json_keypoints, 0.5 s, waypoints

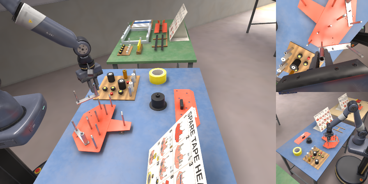R 443 118 159, 0 0 -100, -83 -56 0, 18. Base. Camera 625 -569 625, 4 79 -61, 99 -12 -9
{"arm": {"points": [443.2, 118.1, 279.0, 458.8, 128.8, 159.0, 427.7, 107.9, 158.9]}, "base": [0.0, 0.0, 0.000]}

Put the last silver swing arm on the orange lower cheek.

{"arm": {"points": [444.2, 118.3, 241.7, 452.3, 124.0, 121.7, 435.7, 112.9, 121.7]}, "base": [-0.2, -0.2, 0.000]}
